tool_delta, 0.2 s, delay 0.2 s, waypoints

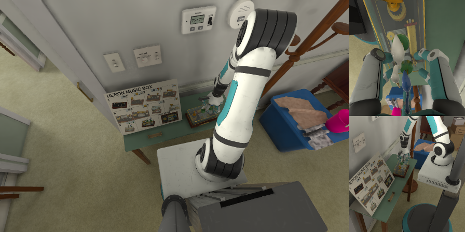R 258 802 502, 0 100 -1, 69 0 73, 60, tips 0 -38 147, 37 -12 147, 23 31 147, -22 31 147, -36 -12 146. Camera 915, 0 88 47, 100 0 0

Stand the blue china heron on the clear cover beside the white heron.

R500500470500499501499t500500500i499500500m499500500r500500500l501500500
